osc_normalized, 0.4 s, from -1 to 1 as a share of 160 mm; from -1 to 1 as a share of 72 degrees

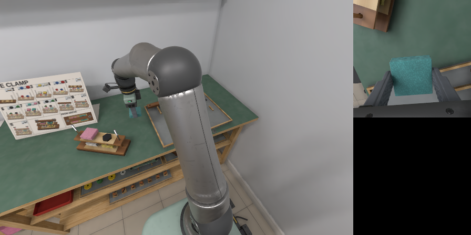R 556 112 922, 0 0 -100, 99 -15 0, 57. Base. Camera 7 118 1394, 64 -28 -72, -39 -92 0

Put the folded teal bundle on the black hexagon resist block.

[-0.155, 0.545, 0.182, -0.001, 0.002, -0.173, 0.10, 0.000, 0.000, 0.000]
